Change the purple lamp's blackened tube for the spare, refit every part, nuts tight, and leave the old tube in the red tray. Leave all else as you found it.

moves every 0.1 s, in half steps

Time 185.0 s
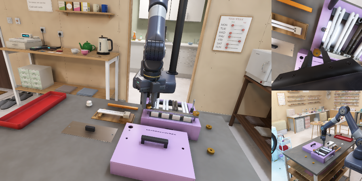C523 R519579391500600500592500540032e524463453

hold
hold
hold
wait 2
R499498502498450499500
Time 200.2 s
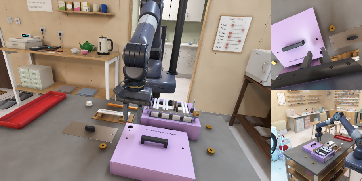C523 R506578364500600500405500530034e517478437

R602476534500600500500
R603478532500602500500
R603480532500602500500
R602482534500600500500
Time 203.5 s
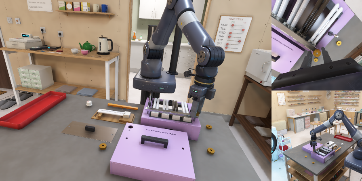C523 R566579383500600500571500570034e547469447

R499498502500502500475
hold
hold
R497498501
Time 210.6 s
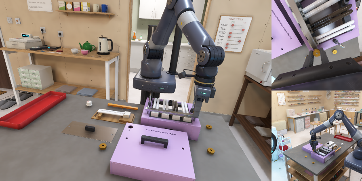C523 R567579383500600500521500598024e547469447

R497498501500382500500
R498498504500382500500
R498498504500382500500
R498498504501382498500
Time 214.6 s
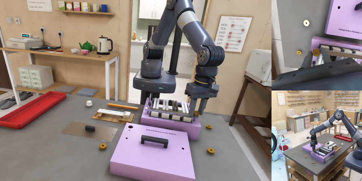C523 R566579383500600500401500484032e547469447

R498498504499620502500
R499498502500618500500
R499498502498618499500
R497498501498620499500
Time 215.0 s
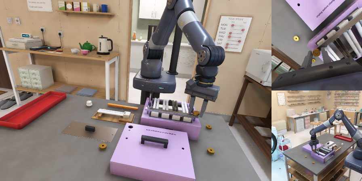C523 R566579383500600500425500566032e547469447

R499498502500620500500
R499498502500620500500
R498498504499620502500
R498498504499618502500
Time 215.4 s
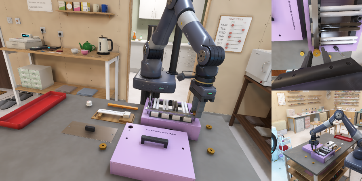C523 R567579383500600500493500600032e547469447

R499500502500620500500
R497500501498612499500
R497498501500570500500
R499496502500526500486
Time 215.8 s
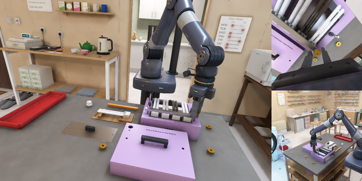C523 R566579383500600500570500571032e547469447

R499498502
hold
hold
hold
hold
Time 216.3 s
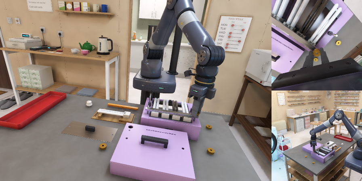C523 R567579383500600500572500570024e547469447

R496498503500450500500
R496498503500402500500
R496498503500384500500
R496498503500380500500
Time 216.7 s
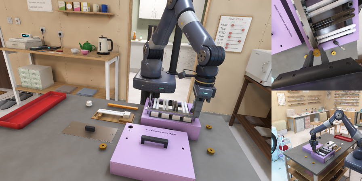C523 R567579383500600500523500597024e547469447

R496498503500380500500
R496498503501380498500
R496498503501380498500
R496498503500380500500
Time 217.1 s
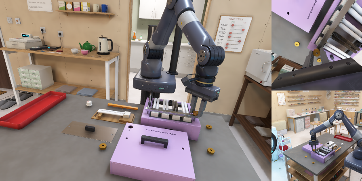C523 R567578382500600500430500572024e546469447

R496498503500380500500
R496498503500382500500
R496498503500380500500
R496498503500380500500
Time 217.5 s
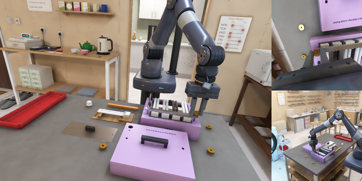C523 R567578382500600500400500492024e547469447

R496498504500380500500
R496498504500378500500
R496498504502380501500
R496498504502380501500
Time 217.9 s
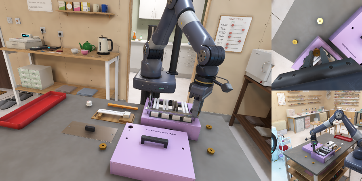C523 R567578382500600500443500418024e547469447

R496498504500378500500
R495498502500378500500
R495498502502378501500
R495498502500380500500
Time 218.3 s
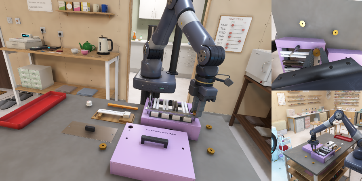C523 R567578383500600500518500402024e547469447

R495498502500380500500
R495498502500380500500
R495498502500380500500
R495498502500388500500
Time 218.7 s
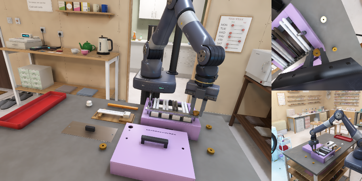C523 R567578383500600500592500460024e546469447

R496498503499428502500
R496498503499470502510
R496498503500494500508
hold
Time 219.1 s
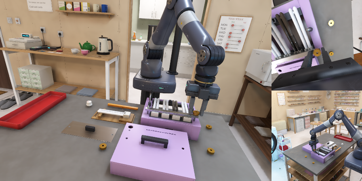C523 R566578383500600500598500481032e546469447

hold
R499500502500508500500
R499500502500548500500
R497498501500594500500
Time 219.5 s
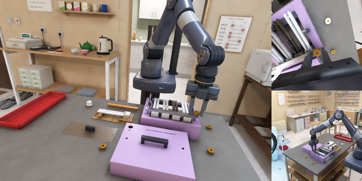C523 R566578383500600500590500457032e547469447

R497498501499616502500
R498498504499618502500
R500498504498618499500
R499498502498618499500
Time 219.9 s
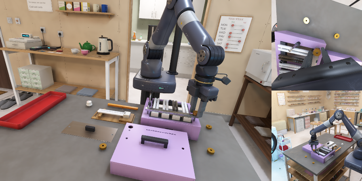C523 R566578383500600500525500403032e546469447

R497498501500620500500
R497498501500620500500
R499498502500620500500
R499498502500618500500
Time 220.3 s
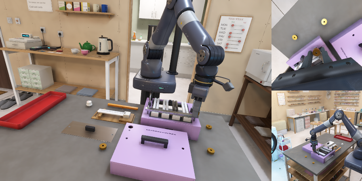C523 R566578383500600500441500419032e546469447

R499498502500620500500
R498498504500620500500
R498498504500620500500
R499500502500620500500
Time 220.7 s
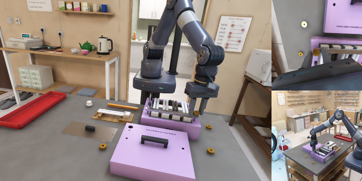C523 R566578383500600500400500496032e546469447

R497500501500620500500
R497498501500620500500
R499498502499620502500
R499498502499618502500
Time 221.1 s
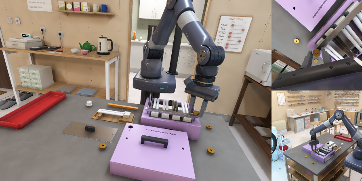C523 R567578383500600500433500575032e547469447

R498498504500620500500
R496498503500612500500
R498498504500572500500
R499498502498524499487
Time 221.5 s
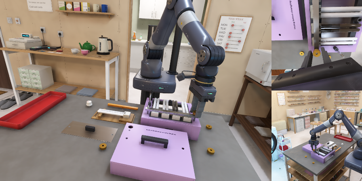C523 R566578383500600500492500600032e547469447

R499498502498504499500
R499498502500500500500
hold
hold
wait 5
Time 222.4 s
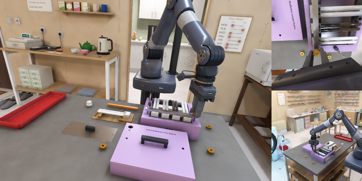C523 R566578383500600500492500600025e547469447

R500498504500450500500
R500498504500402500500
R500498504501382498500
R500498504501378498500
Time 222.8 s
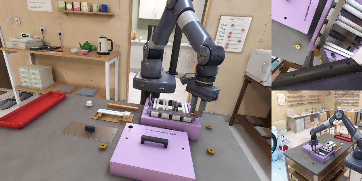C523 R566578382500600500440500580025e547469447

R500498504500380500500
R499498506502380501500
R497498505502378501500
R497498505503380499500
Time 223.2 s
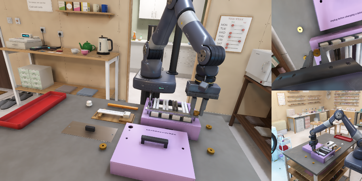C523 R567578382500600499400500503025e547469447

R497498505503380499500
R497498505500378500500
R497498505500380500500
R496498504502380501500
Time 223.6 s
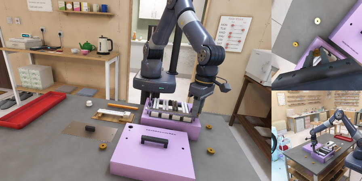C523 R567578382500600499434500425025e547469447

R496498504502378501500
R496498504500378500500
R496498504500382500500
R496498503502382501500
